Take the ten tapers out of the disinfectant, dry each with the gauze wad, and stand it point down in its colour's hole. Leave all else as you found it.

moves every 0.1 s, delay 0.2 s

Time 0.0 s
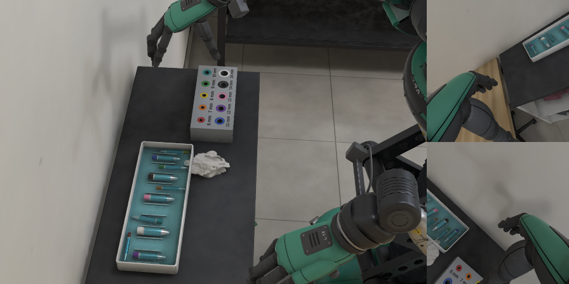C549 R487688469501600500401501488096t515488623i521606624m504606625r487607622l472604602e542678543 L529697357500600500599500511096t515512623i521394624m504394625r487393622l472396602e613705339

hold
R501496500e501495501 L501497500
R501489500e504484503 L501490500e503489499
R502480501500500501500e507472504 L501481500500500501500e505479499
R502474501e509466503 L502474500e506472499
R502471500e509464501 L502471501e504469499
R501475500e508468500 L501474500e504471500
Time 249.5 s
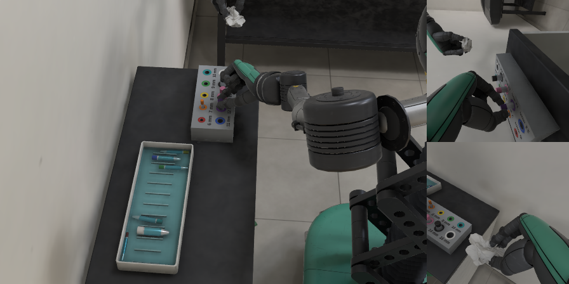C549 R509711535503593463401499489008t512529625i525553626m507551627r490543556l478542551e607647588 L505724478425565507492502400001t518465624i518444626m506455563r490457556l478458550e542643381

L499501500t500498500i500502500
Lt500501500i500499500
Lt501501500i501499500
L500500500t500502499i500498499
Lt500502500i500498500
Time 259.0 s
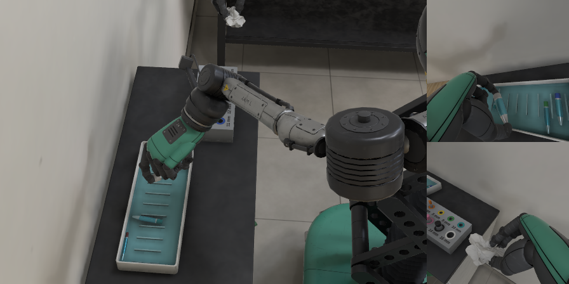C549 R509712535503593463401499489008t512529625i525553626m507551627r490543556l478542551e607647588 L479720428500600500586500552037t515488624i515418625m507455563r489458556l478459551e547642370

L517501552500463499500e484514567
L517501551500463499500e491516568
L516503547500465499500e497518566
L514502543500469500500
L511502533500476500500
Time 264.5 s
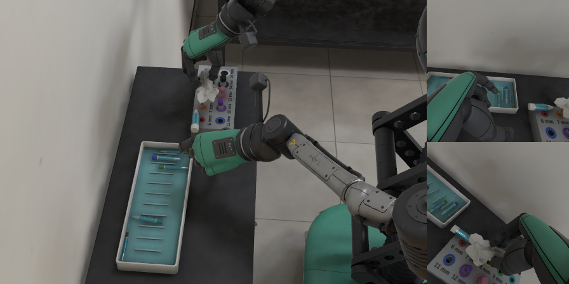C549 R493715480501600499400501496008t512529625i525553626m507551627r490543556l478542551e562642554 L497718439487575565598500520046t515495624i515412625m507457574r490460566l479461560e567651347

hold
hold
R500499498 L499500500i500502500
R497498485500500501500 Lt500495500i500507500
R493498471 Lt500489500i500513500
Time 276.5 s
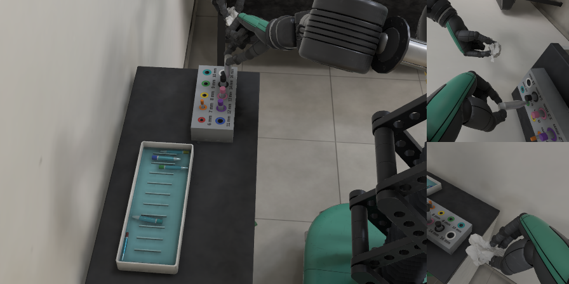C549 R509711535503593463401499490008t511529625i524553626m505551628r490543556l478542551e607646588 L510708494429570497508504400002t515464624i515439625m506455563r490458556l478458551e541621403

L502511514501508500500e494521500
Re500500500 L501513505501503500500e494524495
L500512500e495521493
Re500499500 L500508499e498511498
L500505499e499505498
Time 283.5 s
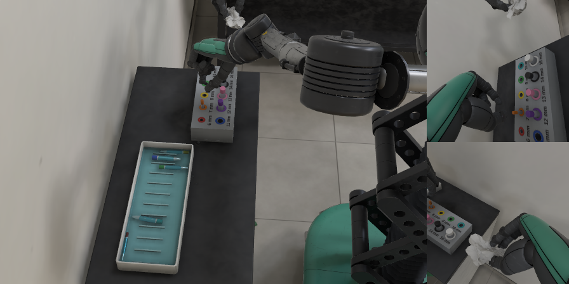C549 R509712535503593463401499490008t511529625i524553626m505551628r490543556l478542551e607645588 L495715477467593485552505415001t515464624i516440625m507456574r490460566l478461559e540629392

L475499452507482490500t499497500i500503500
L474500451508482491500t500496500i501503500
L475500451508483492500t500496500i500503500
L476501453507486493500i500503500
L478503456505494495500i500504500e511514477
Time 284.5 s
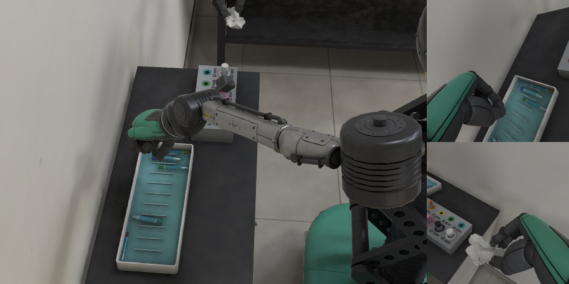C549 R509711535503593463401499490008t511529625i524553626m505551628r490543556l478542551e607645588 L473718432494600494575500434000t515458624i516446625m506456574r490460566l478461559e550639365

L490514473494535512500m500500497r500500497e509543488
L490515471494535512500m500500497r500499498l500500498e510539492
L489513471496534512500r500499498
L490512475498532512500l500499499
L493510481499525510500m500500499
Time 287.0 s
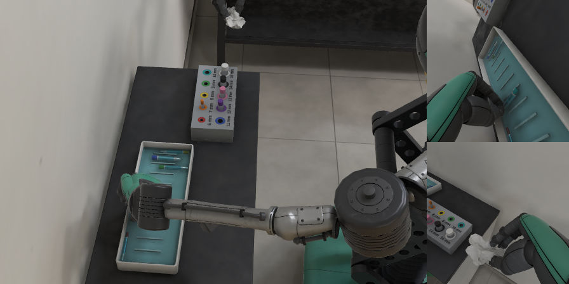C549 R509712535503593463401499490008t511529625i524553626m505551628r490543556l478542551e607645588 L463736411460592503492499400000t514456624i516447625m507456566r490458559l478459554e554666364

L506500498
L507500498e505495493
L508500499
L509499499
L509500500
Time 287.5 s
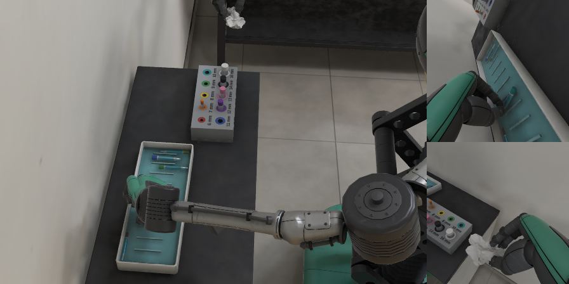C549 R509712535503593463401500490008t511529625i524553626m505551628r490543556l478542551e607645588 L466736410460591503492499400000t514457624i516446625m507455565r490457557l478459552e556665361

L509501499
L507501499m500501501r500501501l501501501
L506501499
L505501499m500501502r500501502
L504501499m500500502l500500501
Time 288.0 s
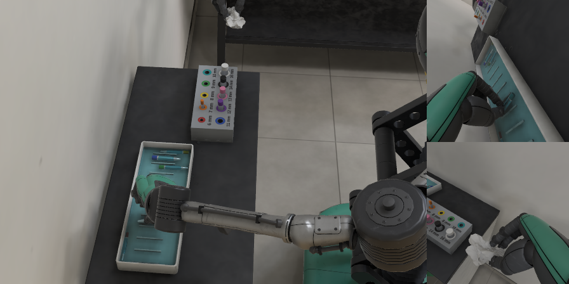C549 R509712535503593463401499490008t511529625i524553626m505551628r490543556l478542551e607645588 L470736410460591503492500400000t513457624i516446625m507456565r490458558l479459553e558664357

Lr499500502l500500502
Lm500500502
hold
hold
L500500500500501500500t502495499i501506498r500500501
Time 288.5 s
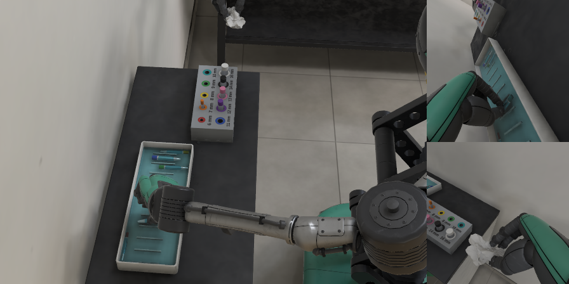C549 R509712535503593463401499490008t511529625i524553626m505551628r490543556l478542551e607645588 L471736410460591503492500400000t514457624i516446625m507456568r490459560l479460555e559664356

L501497500t502503500i500499499m500500502r500500502l500500502
L502492500500501497500t501512501i499491500m500501504r500502503
L503486499499500493500t501514500i499489500r500502504
L504481500499500489500m500500503l500500502
L505480501499500486500r500500502
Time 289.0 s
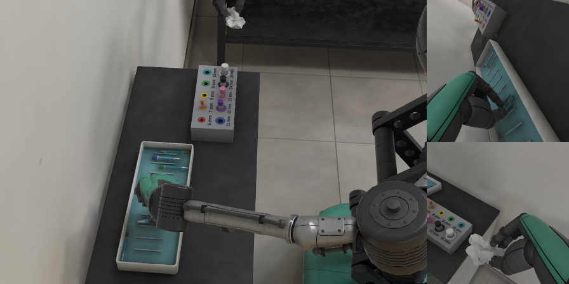C549 R509712535503593463401500490008t511529625i524553626m505551628r490543556l478542551e607645588 L472734410462593503491500400000t515463624i516442625m507457571r490460563l478460557e559663356

L505482501499500487500m499499502r500499501
L504486500499500489500l501501501
L502491500
hold
hold
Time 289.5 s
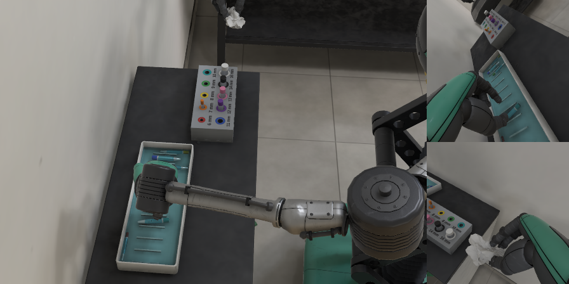C549 R509712535503593463401499490008t511529625i524553626m505551628r490543556l478542551e607645588 L475726410482598501491499400011t515471624i515435625m506456574r490460566l478460559e555660359

hold
L498496500500494499500t500505500i500495500
L495491500501487498500e503492495
L490483500501476497500
L486478500501468496500
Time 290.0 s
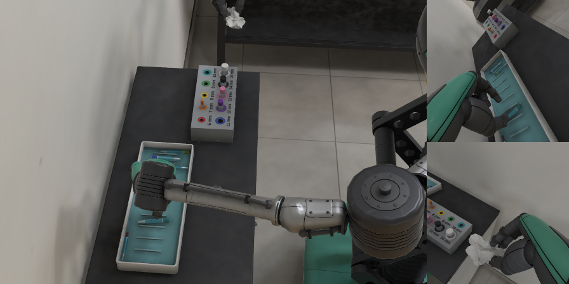C549 R509712535503593463401500490008t511529625i524553626m505551628r490543556l478542551e607645588 L475724410483599500496500400015t515474624i516433625m506456575r490460566l479461559e555659359

L484479500502462496500
L483484500503459497500
L483492500504459497500e501485497
L482498500504459497500
L482505500504458498500
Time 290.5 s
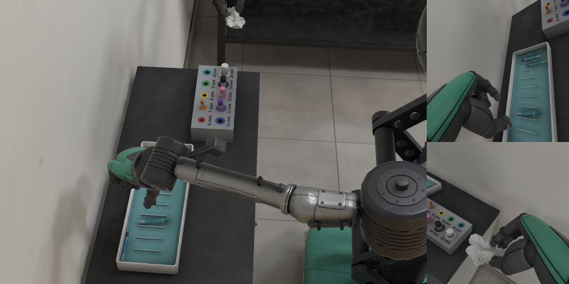C549 R509712535503593463401499490008t511529625i524553626m505551628r490543556l478542551e607645588 L467716409491599496555501416018t515476624i516430625m506456575r490460566l479461559e557653356

L483512500504458499500
L484522501505460500500
L485528500504463500500
L489526499503471500500
L493518499501480501500
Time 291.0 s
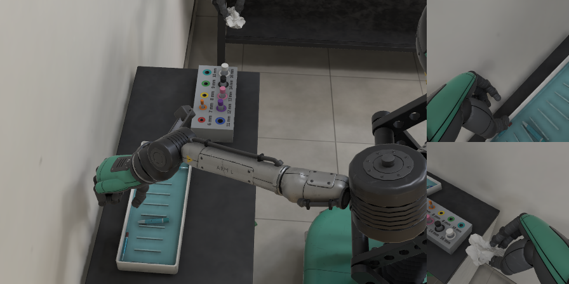C549 R509711535503593463401499490008t511529625i524553626m505551628r490543556l478542551e607646588 L459722409496600499596504473018t515476624i516430625m506456575r490460566l479461559e554648359

L496510499500489501500
hold
L500500500
hold
hold
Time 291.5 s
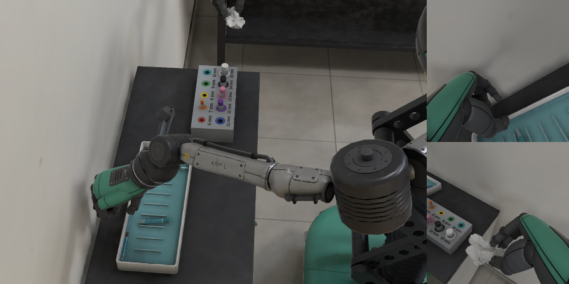C549 R509712535503593463401499490008t511529625i524553626m505551628r490543556l478542551e607646588 L456728409495600500600505498018t515476624i516430625m506456575r490460566l479461559e550652364

hold
L501505499
L501510499501500500500
L501514499
L500514500
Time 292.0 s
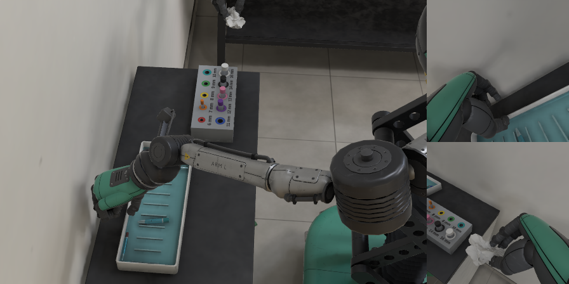C549 R509712535503593463401499490008t511529625i524553626m505551628r490543556l478542551e607646588 L456729409495600500600505498018t515476624i516430625m506456575r490460566l479461559e550652364

L500513500e497502505
L500510500
L500506500
L501505500
L500503500
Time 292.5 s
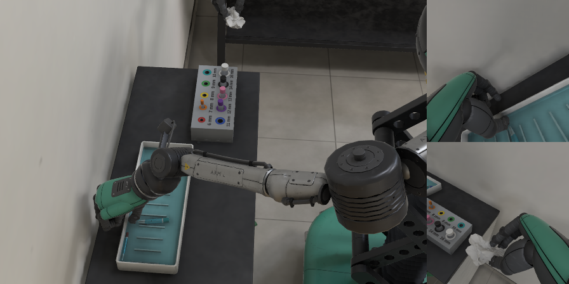C549 R509712535503593463401499490008t511529625i524553626m505551628r490543556l478542551e607645588 L456736409495600501600505498018t515476624i516430625m506456575r490460566l479461559e549654366

hold
hold
hold
L501500500
L502500500
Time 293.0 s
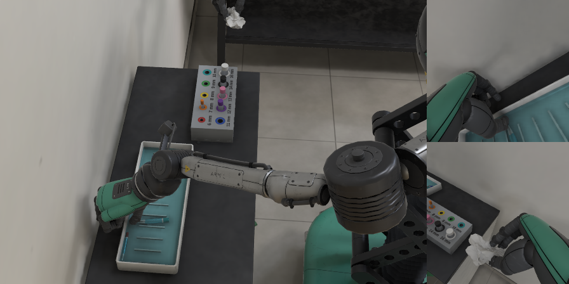C549 R509712535503593463401499490008t511529625i524553626m505551628r490543556l478542551e607645588 L456737409495600501600505498019t515477624i516430625m506456575r490460566l479461559e549655366

L503500500t500501501
L505500500
L507500500
L508500501
L508500501t499503500
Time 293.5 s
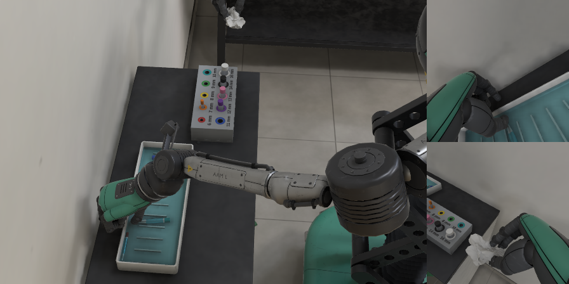C549 R509712535503593463401500490008t511529625i524553626m505551628r490543556l478542551e607645588 L457737409495600501600505498017t515475624i516430625m506456575r490460566l479461559e550655366

L508500500t500504500
L508500500
L506500501
L504500501
L501497500
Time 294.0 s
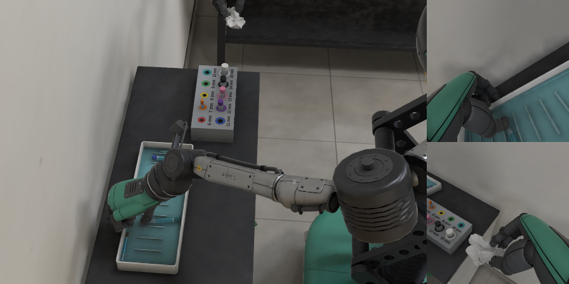C549 R509712535503593463401500490008t511529625i524553626m505551628r490543556l478542551e607645588 L461737409495600501600505498019t515477624i516430625m506456575r490460566l479461559e552655363

L500494500
L499488500t500499500
L500484500
L500482500
L500484500t500499500
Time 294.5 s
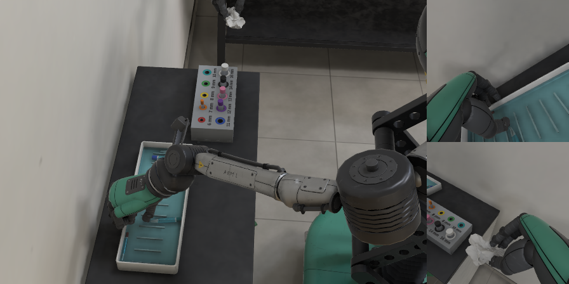C549 R509712535503593463401500490008t511529625i524553626m505551628r490543556l478542551e607645588 L462733410495600501600505498020t515478624i516430625m506456575r490460566l479461559e552654362

L500491500
hold
hold
L500499500
Lt500504501i499494501
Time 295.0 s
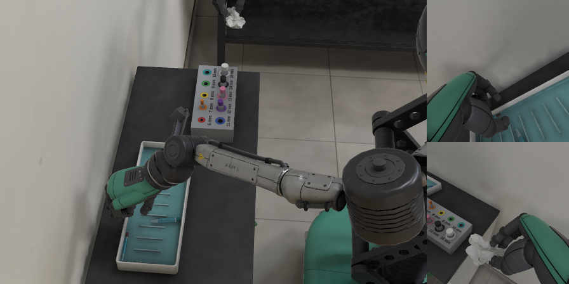C549 R509712535503593463401499490008t511529625i524553626m505551628r490543556l478542551e607645588 L462728409495600501600505498019t515477624i516430625m506456575r490460566l479461559e553652360

Lt500514502i499483502
Lt500526500i499472500
L500500500t500529498i500473498
Lt500522497i501482497
Li501492498
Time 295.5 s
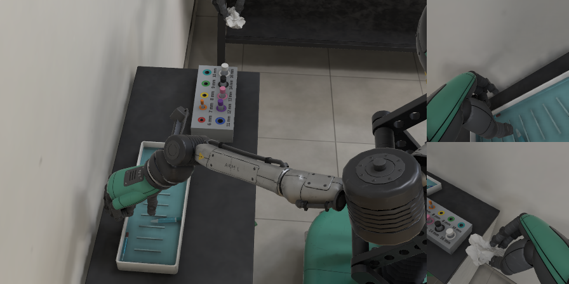C549 R509712535503593463401499490008t511529625i524553626m505551628r490543556l478542551e607645588 L462728410495600501600505498049t515496626i514407627m506456575r490460566l479461559e553652360

hold
hold
L501497500500502500500t500498501i500502501
L502494500500504500500t500492501i500507501
L503490500500508500500t500489501i500512501
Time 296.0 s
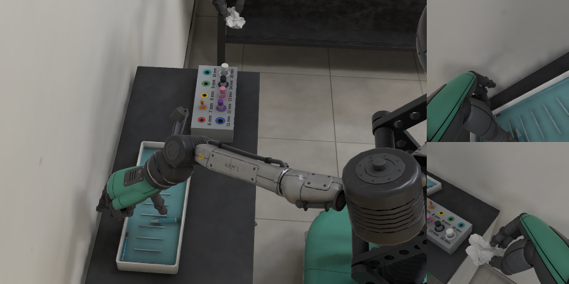C549 R509712535503593463401499490008t511529625i524553626m505551628r490543556l478542551e607645588 L462728410495600501600505498071t515512623i515395624m506456575r490460566l479461559e553652360

L505487500500512500500t500487501i500512499
L507484500500515499500i500512491e506490492
L508482500500518499500i500513484e508488491
L509481500500521499500t500499497i501511485
L509483500500523500500t500495493i501510491
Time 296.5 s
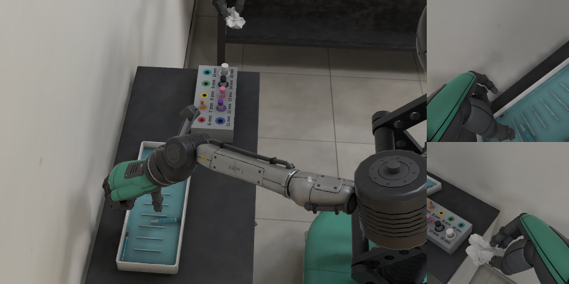C549 R509712535503593463401500490008t511529625i524553626m505551628r490543556l478542551e607645588 L464722410496600501598504479046t515496626i516415620m506456575r490460566l479461559e556649357

L509486500500523500500t500490485i501510497
L510490500499523499500t500489484i501510499
L510494500499524499500t501490488i501505500
L510498501500524499500t501490495i500505500
L510501500500523499500t501490498i500504500
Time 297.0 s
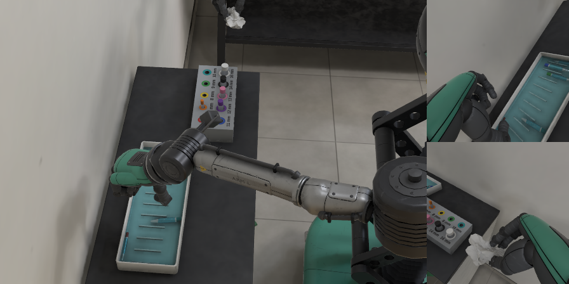C549 R509712535503593463401500490008t511529625i524553626m505551628r490543556l478542551e607645588 L469715410498600502581503442026t516485609i517432608m506456575r490460566l479461559e560647353

L509503500499523500500t501490500
L509507500499522500500t500501499i501502499m500500499
L509511501500522500500t500502500i500501500m501500500
L509516501500521500500t500499500
L509520500499521500500e492509509
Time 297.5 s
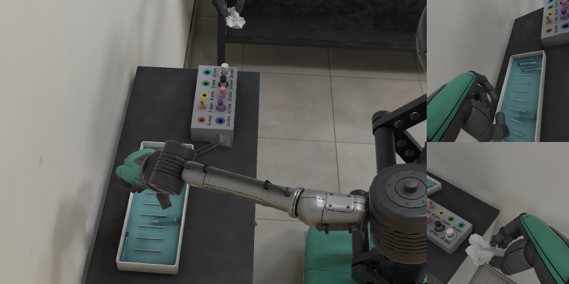C549 R509712535503593463401499490008t511529625i524553626m505551628r490543556l478542551e607645588 L474717410500600501552501415014t517475606i518435607m506456574r490460566l479461559e560651354

L508524500499519500500t501496500e490509511
L507524500499517500500t500498499i500503499
L507522500499515500500t501495498i501506498m500500497r500500497l500500498
L505517500499512500500t500499500i500501500m499500500r501500500l500500501
L504513500500508500500i499497501r500500501
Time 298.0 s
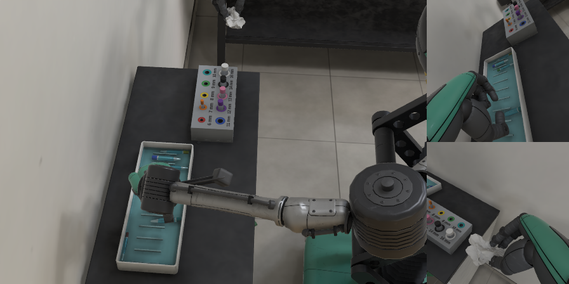C549 R509712535503593463401499490008t511529625i524553626m505551628r490543556l478542551e607646588 L478728410500600500520500402009t517471606i518437607m507456574r490460566l479461559e556657358

L503509500500506500500t500501501i499496501l500500501
hold
hold
hold
L500506500
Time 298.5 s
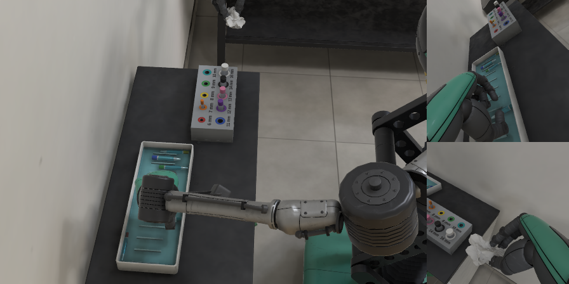C549 R509712535503593463401499490008t511529625i524553626m505551628r490543556l478542551e607646588 L480733410500600500508500400009t518470606i518436608m506456574r490460566l478460559e554660361

L500512501
L501515501
L500513501
L500512500
L500510500
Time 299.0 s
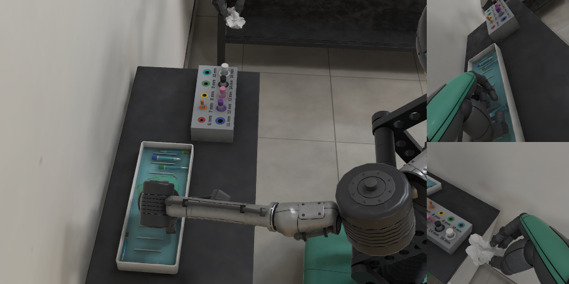C549 R509712535503593463401500490008t511529625i524553626m505551628r490543556l478542551e607646588 L480738410500600500509500400009t518470606i518436608m506456574r490460566l478460559e553662362

L500507500
L500505500
L500503500
hold
hold
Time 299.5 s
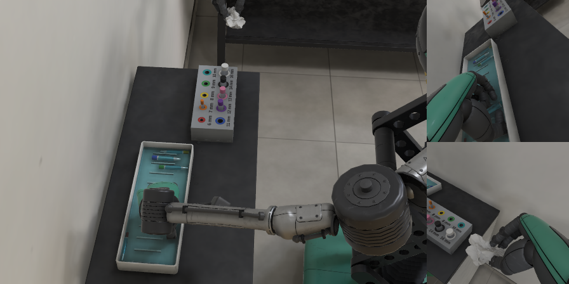C549 R509711535503593463401499490008t511529625i524553626m505551628r490543556l478542551e607646588 L480742410500600500509500400009t518470606i518436607m506456574r490460566l478460559e553664364

hold
L500500500
L500498500499500500500
L500494500
L500491500
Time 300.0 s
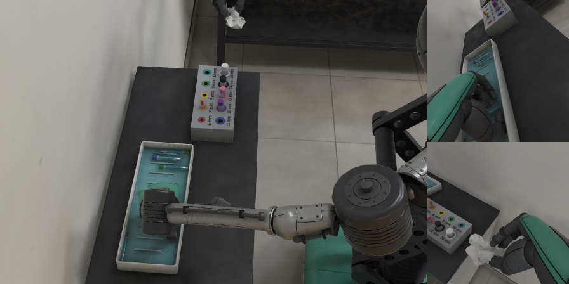C549 R509712535503593463401499490008t511529625i524553626m505551628r490543556l478542551e607646588 L480742410500600500509500400009t518470606i518436607m506456574r490460566l478460559e553665364

L500489500
L501489500
L500491500e500493498
L500494499
hold
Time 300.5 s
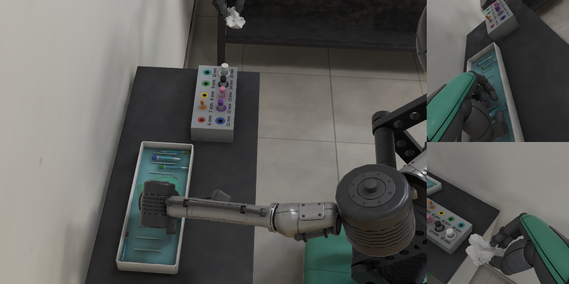C549 R509712535503593463401499490008t511529625i524553626m505551628r490543556l478542551e607646588 L480737410500600500508500400009t518470606i518436608m506456574r490460566l478460559e553663363

L500499500
hold
hold
L500502500500503500500
L501505500500506500500
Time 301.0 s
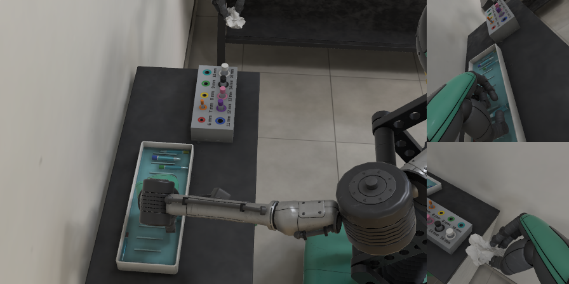C549 R509712535503593463401500490008t511529625i524553626m505551628r490543556l478542551e607645588 L479736410500600500509500400009t518470606i518436608m506456574r490460566l478460559e553661362

L501509501501509500500
L500511501501510500500
L500510501500508500500
L500506501500505500500
L501504500
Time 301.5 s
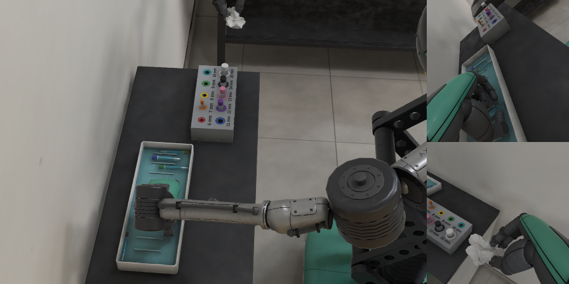C549 R509712535503593463401500490008t511529625i524553626m505551628r490543556l478542551e607645588 L480740411500600501496501400009t518470606i518436608m506456574r490460566l478460559e551664366

L500503500500501500500
L500502499
hold
hold
Lt500497500i500503500
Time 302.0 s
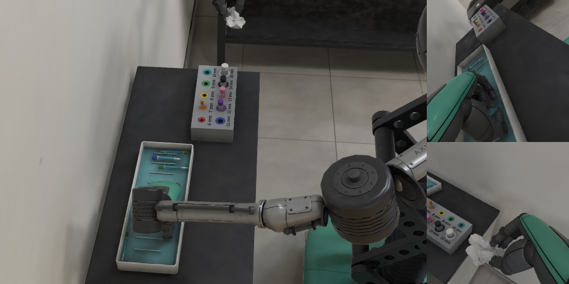C549 R509712535503593463401499490008t511529625i524553626m505551628r490543556l478542551e607645588 L479742411500600501492501400009t518470606i518436608m506456574r490460566l478460559e550665369

Lt500495500i501505500
hold
Li501505500
Li500505500
Lt500499500i500505500
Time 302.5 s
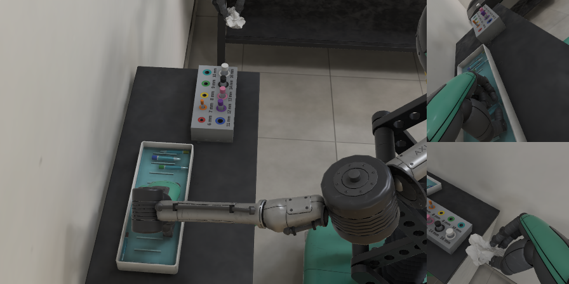C549 R509712535503593463401499490008t511529625i524553626m505551628r490543556l478542551e607645588 L480742411500600500492500400003t518466606i518440608m506456574r490460566l478460559e550665369

Lt500498500i500505500
L500501500t500499499i500502499r500500499
Lt501496497i501505497m500500497r500500497l501500498
Li501505497
Lm500500497r500500497l501500497
